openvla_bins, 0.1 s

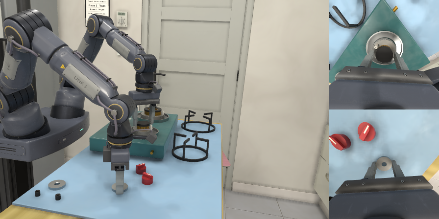R -128 214 742, -5 97 24, 18 25 -95, 44. L -82 47 1010, -5 97 25, -86 8 -50, 59. Base. Camera 1274, 5 -97 -24

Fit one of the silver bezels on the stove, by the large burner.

128 122 127 128 128 128 80 128 122 127 128 128 128 136 128 128 128
